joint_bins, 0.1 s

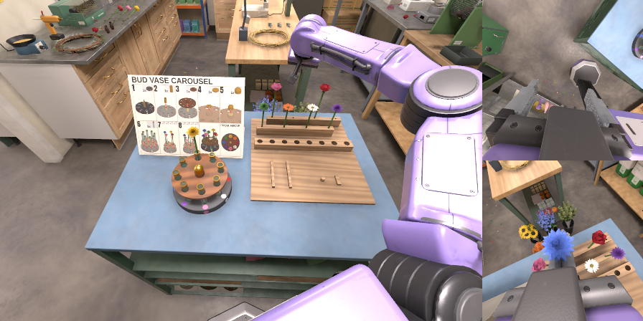R joints 122 46 51 63 -82 -71 80, 712 -510 285, 54 -45 -71, -65 -76 -1, 5. L joints 161 -17 -59 90 63 -115 -18, 374 452 443, 0 0 -100, 0 -100 0, 94. Torso joints 823. Base. Head -23 50. Camera 122 -30 635, 60 -25 -76, -38 -92 0

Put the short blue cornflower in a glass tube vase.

137 132 129 145 130 120 134 19 128 128 128 128 128 128 128 255 128 128 128 128 128 128
